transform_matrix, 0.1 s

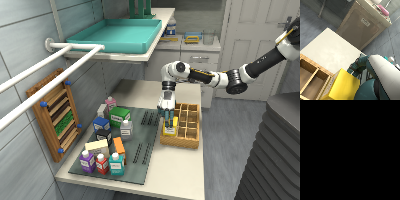R 456 -290 117, -1 6 -100, 37 93 5, 62, tips 15 8 124, 24 85 125, 6 85 125, -10 43 56, -22 42 51. Base. Camera 657 422 696, -13 -83 -54, -99 17 -2
matrix: -0.930 0.366 -0.014 0.456 0.365 0.929 0.063 -0.290 0.036 0.053 -0.998 0.117; gripper: 0.062; thumb: 0.015 0.008 0.124; index: 0.024 0.085 0.125; middle: 0.006 0.085 0.125; ring: -0.010 0.043 0.056; little: -0.022 0.042 0.051
base: 0.000 0.000 0.000

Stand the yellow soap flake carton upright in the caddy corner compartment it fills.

matrix: -0.930 0.367 -0.013 0.456 0.365 0.929 0.063 -0.290 0.035 0.053 -0.998 0.111; gripper: 0.048; thumb: 0.015 0.010 0.124; index: 0.024 0.084 0.125; middle: 0.006 0.084 0.125; little: -0.021 0.041 0.051
